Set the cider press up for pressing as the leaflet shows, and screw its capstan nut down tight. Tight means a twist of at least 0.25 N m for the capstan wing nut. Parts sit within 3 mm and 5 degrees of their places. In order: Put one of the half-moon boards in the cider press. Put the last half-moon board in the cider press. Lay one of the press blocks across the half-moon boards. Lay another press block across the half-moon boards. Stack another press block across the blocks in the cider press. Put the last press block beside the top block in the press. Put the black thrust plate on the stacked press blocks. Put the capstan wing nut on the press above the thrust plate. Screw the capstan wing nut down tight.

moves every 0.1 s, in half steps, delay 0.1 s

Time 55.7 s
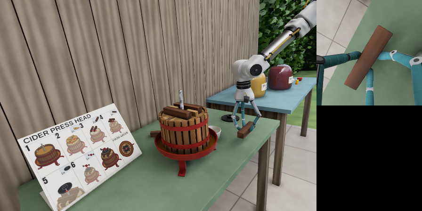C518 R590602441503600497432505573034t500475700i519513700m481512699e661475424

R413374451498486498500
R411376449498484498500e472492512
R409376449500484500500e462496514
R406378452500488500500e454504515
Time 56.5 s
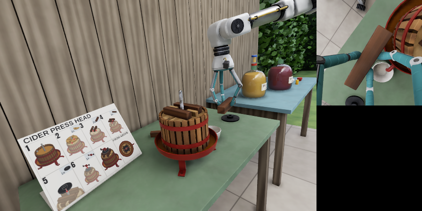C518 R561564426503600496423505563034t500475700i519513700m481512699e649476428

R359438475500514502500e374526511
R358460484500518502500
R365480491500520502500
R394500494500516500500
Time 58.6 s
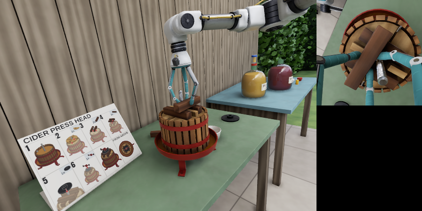C518 R521557422503600495433506574034t500475700i519513700m481512699e611485427

R502502498
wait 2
Rt500502500i500499500m500499500
Rt500501500i500499500m500500501
Rt500499500i501500500m499500500
R502496498t500499500i501500500m499500500
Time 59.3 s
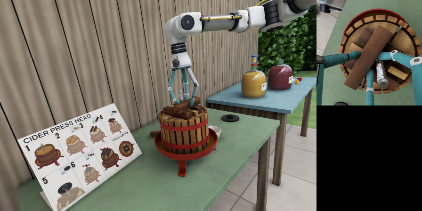C518 R521558422503600495433506574037t500473701i519514700m481514700e611486427

R501484496t500499500i502500500m498500500
R501466496t500498500i503501500m497501500
R499444496t500493499i508503500m492503500
R501428496t500489499i511505500m489505500
R504428489t500487499i514507500m486507500
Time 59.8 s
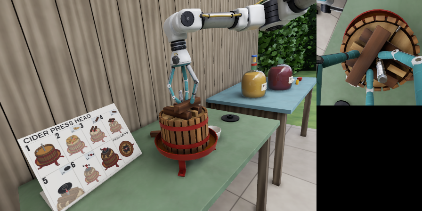C518 R521553422503600495433506574049t500467700i525516700m475516700e611483427

R508434485500498500500
R504434489e503470506
R500434498
R497448505
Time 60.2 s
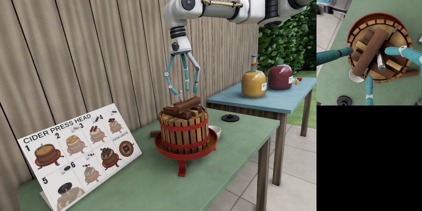C518 R522541420503600495433506574073t500456700i537522700m463522700e611479428

R497468505
hold
hold
R500496498
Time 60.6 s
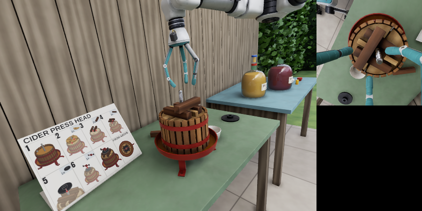C518 R521536421503600495433506574074t500456700i537522700m463522700e610477428

hold
hold
hold
B500498501
B502492503
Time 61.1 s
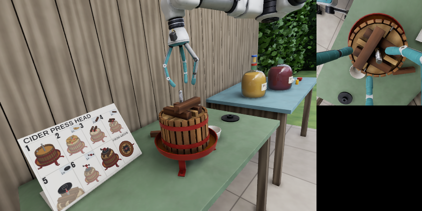C518 R521536422503600495433506574074t500456700i537522700m463522700e610477428

R502498498500502500500 B504483505
B505473508
B507464511
R507500507 B509457514
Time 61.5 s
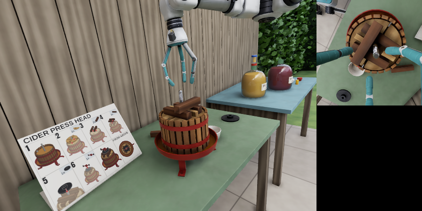C518 R521536429504600495432506573074t500456700i537522700m463522700e610477439

B511451516
B512446518
B512443519
B513440520
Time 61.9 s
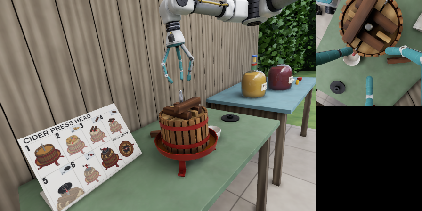C518 R520536448504600495428506569074t500456700i537522700m463522700e608477462

B514439520
B514438520
B513439520
B512442519
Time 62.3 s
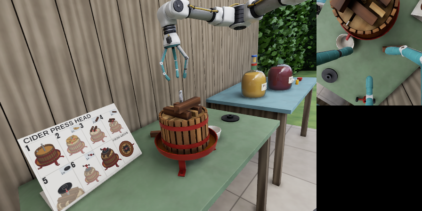C518 R517536470504600495424506564074t500456700i537522700m463522700e604477488

B512446518
B511451516
B509457514
B507464512
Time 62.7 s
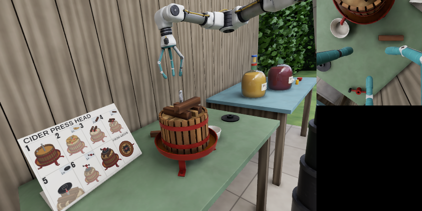C518 R514537485504600495421506561074t500456700i537522700m463522700e601477505

B506472509
B504481506
B502490503
hold
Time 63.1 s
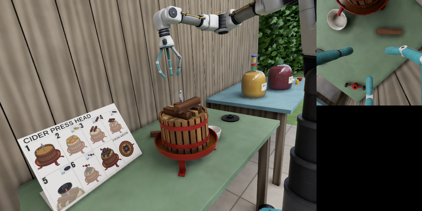C518 R513537494504600495419506559074t500456700i537522700m463522700e597477518

hold
hold
hold
hold
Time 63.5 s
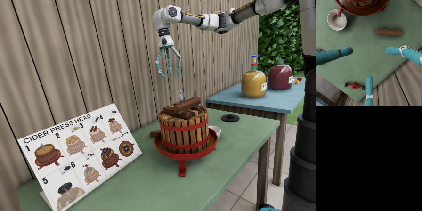C518 R512536492504600496419506559074t500456700i537522700m463522700e597477518

hold
hold
hold
hold
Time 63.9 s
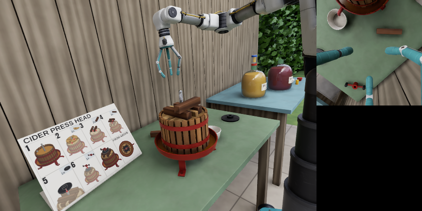C518 R513536493504600495419506559074t500456700i537522700m463522700e598477518

hold
R495514495500484500500
R486534490500464500500
R476564486500438500500
R465584481502418500500
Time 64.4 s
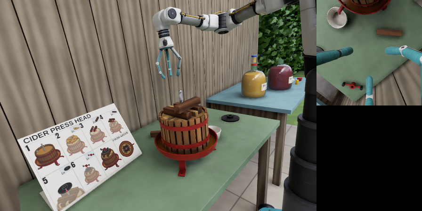C518 R512539493505600496415506552074t500456700i537522700m463522700e597478518

R458598478502404500500
R456606476502394502500
R456610478500390502500e459536470
R456612478500388502500e461536468
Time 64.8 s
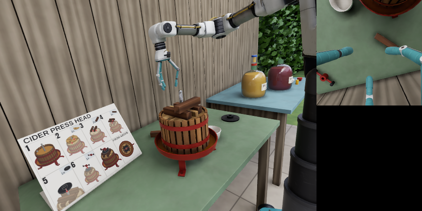C518 R505554490507600499400507503074t500456700i537522700m463522700e590485513

R456614478500388502500e458536464
R456614476500388502500e459542460
R456614476500388502500e459540458
R458614478500390502500e461540455
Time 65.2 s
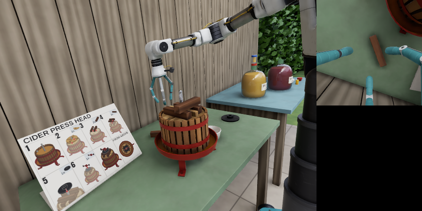C518 R498574487506600502419506441074t500456700i537522700m463522700e582491506

R458612480501394504500e463540455
R465608483501406504500e467540455
R476592488501430504500
R484568490500458502500
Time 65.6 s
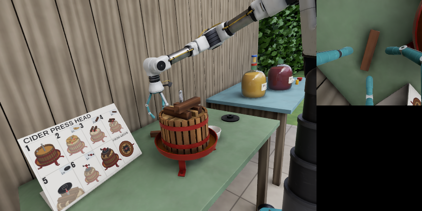C518 R489596483502600505474505404074t500456700i537522700m463522700e575499497

R495542495502480502500
hold
hold
hold
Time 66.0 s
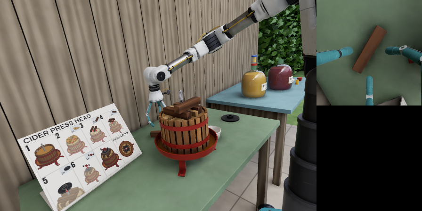C518 R488604483501600505487506401074t500456700i537522700m463522700e574501494

R502498498500500500500
hold
hold
hold
R502516498
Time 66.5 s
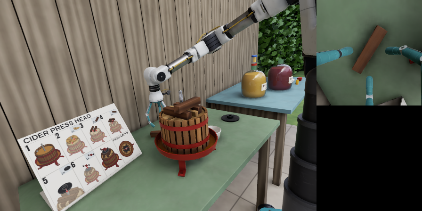C518 R488604483501600505487506401074t500456700i537522700m463522700e574501494

R502538498
R504560499
R502570500
R502564500
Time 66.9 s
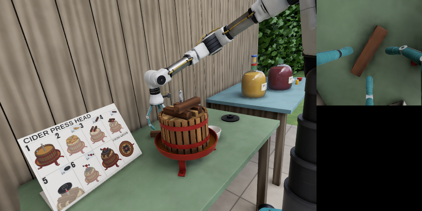C518 R488610483501600505487505401074t500456700i537522700m463522700e573504492

R502552498
R502530498
hold
hold
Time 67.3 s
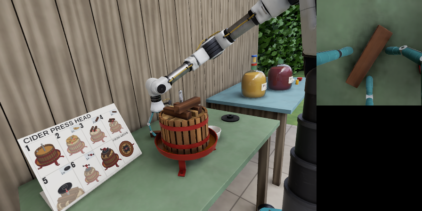C518 R488619483501600505487505401074t500456700i537522700m463522700e572509487

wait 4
R502496500
hold
R502496500
hold
hold
Rt500513500i488492500m512493500
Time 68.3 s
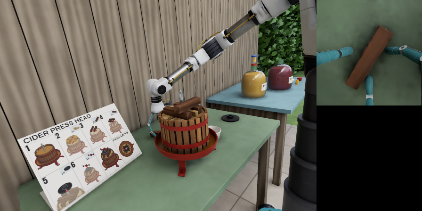C518 R488620483501600505487505401074t500456700i537522700m463522700e572509487

hold
Rt500513500i488493500m512493500
Rt500511500i491495500m509494500
hold
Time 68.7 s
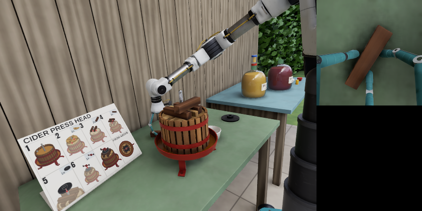C518 R488620483501600505487505401041t500473700i523514700m477514700e572509487

Rt500507499i495497499m505496499
Rt500510498i494495498m506494498
Rt500514497i493492497m508492497
Rt500516497i493490497m509490497
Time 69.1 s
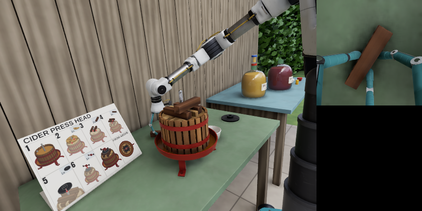C518 R488620483501600505487506401036t500475700i520514700m480514700e572509487

Rt500517496i493488496m509488496
Rt500518495i492486496m509486496
hold
hold
R502480498
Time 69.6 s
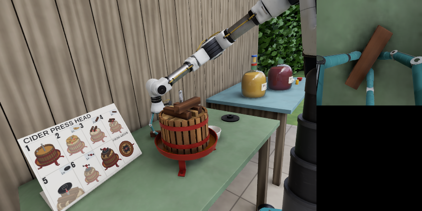C518 R488620483501600505487506401034t500476700i519513699m481513700e572509487

R502458498
R503424493500496500500e510462537
R508396485498492500500
R515374467500480500500
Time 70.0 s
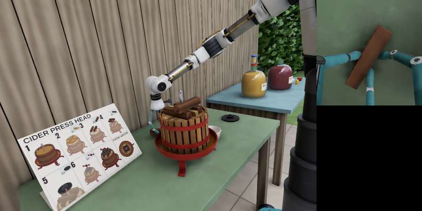C518 R488612483501600505488506401034t500476700i519513699m481513700e573504492

R525364450500470500500
R530362435500460500500
R533362428500456498500
R533364426500454498500e509440531
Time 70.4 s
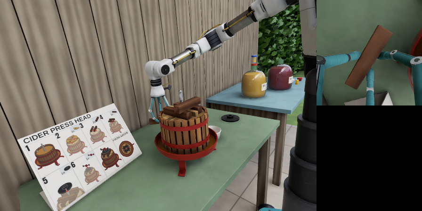C518 R492590475499600506506506400034t500476700i519513699m481513700e578495501

R533364424500454498500e504438526
R536368420500454498500
R541374411500452498500
R545388400500452498500
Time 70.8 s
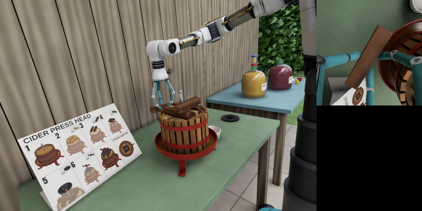C518 R497570464498600505530506405034t500476700i519513699m481513700e578487505

R550406391500454500500
R553434383500458500500
R553460385500462500500
R544488404500470498500
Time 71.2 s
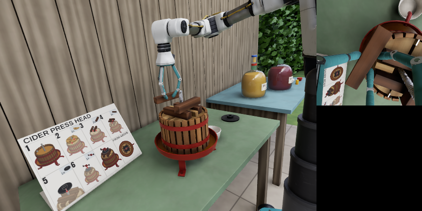C518 R506553444496600505557506418034t500476700i519513699m481513700e575481503

R532508430500480498500
R518512461
hold
hold
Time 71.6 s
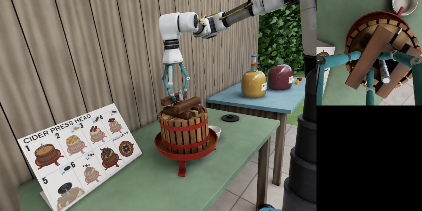C518 R512554433496600504566506425034t500476700i519513699m481513700e572482501

R502500498
hold
hold
hold
hold
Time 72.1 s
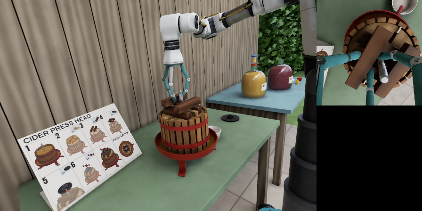C518 R512554433496600504566506425034t500476700i519513699m481513700e572483501

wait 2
R501500496
R505500491502500502500
R506502489
R504506489
R503510493
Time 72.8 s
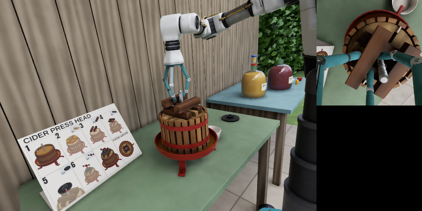C518 R512555432495600505566507425034t500476700i519513699m481513700e572483500

R503512495
R502512498
R502512498
R502510498
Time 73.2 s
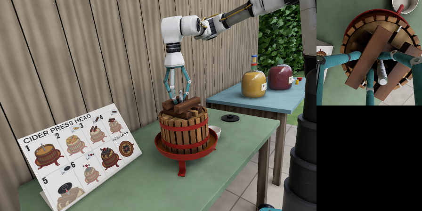C518 R512557432496600505566507425034t500476700i519513699m481513700e572485500

R501506496
hold
hold
Rt500502499i500499500m500499500
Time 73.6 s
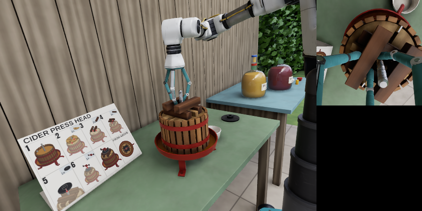C518 R512558432495600505566507425035t500475700i519513699m481513699e572485500

Rt500501500i500499500
Rt500499500i501500500m499500500
R500496498i501500500m498500500e500492502
R502482498t500499500i502501500m498501500
R502462498t500498500i503501500m497501500
R502444500t500494499i506503500m494502500
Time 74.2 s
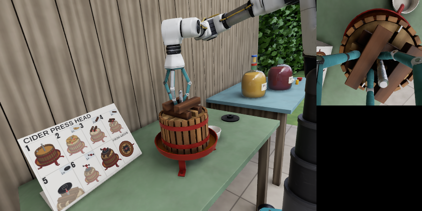C518 R512558432495600505566507425039t500473701i521514700m480515700e572484500

R503436506500502500500t500490499i510505500m490504500
R507448529500512500500t500487499i513506500m486506500
R513470559500524498500t500490500i511505500m489505500
R525494593500536498500
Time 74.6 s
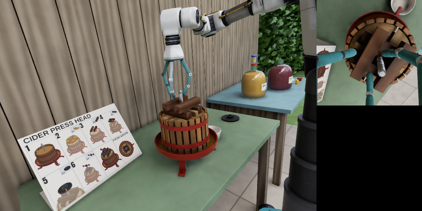C518 R512549433495600505564507424062t500462700i531519700m469519700e572480502

R540512615500544498500
R559528622498544500500
R577538618498540500500e626502566
R593546605498534498500e633500560
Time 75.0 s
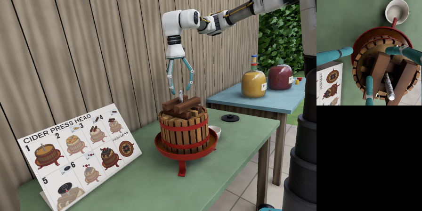C518 R518550451497600505545506411074t500456700i537522700m463522700e586479512

R606552595500528498500e638500552
R614556584500522498500e640498543
R619560577500518498500e643494535
R619560573498516498500e644486526
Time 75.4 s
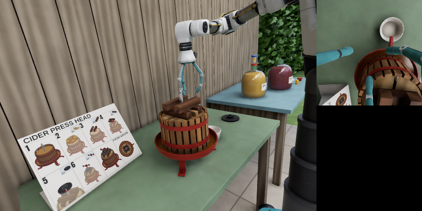C518 R537560471499600504527504404074t500456700i537522700m463522700e614479523

R617562573498516500500
R617564573498518500500
R615566575498518500500
R615568575498518498500
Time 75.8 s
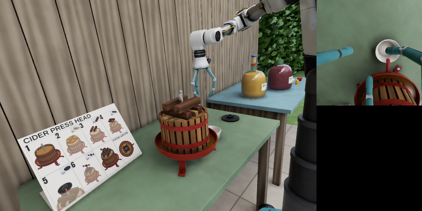C518 R556571485499600503517503402074t500456700i537522700m463522700e637476526

R613568576500518498500
R615568575500520498500
R616568571500520500500
R620568568498518500500
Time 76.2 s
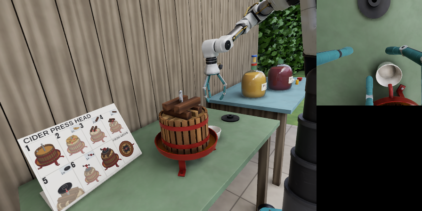C518 R575583499500600502506502400074t500456700i538522700m463522700e654469524

R619568565498518500500
R612570558498516500500
R600572547500514500500
R574566533500510500500
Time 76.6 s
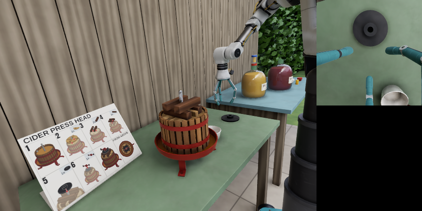C518 R594596510500600500496500400074t500456700i538522700m463522700e664463522

R547554519
R524534508
R510516500
hold
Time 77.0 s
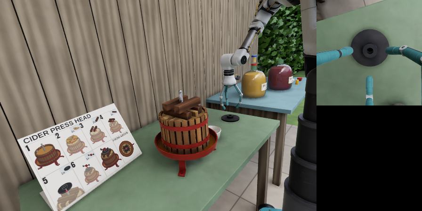C518 R602605514500600500493500400074t500456700i538522700m463522700e663464522

hold
hold
hold
R501518496t500503500i498498500m502498500
R501538496t500505500i496497500m504497500
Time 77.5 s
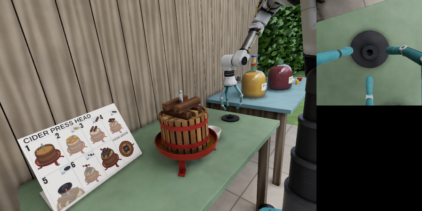C518 R602605514500600500493500400074t500456700i537522700m463522700e663464522

R501560496t500505500i496497500m504497500
R502570498t500505500i495498500m505498500
R502566498t500501500i499500500m501500500
R502552498t500509498i489494498m511494498
